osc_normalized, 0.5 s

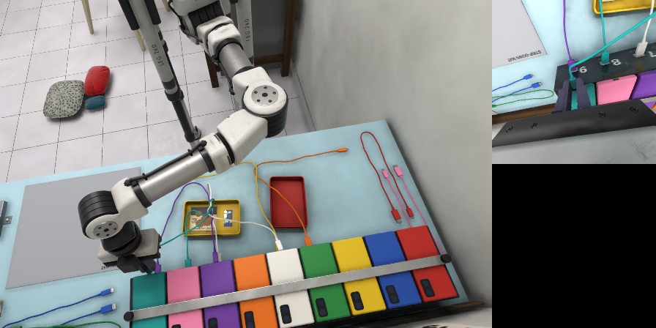R 772 -312 114, 27 -4 -96, 18 98 1, 11. Base. Camera 929 -93 795, -43 11 -90, 33 94 -5

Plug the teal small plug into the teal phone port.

[-0.004, 0.001, 0.002, -0.001, 0.001, 0.006, 1.00, 0.000, 0.000, 0.000]
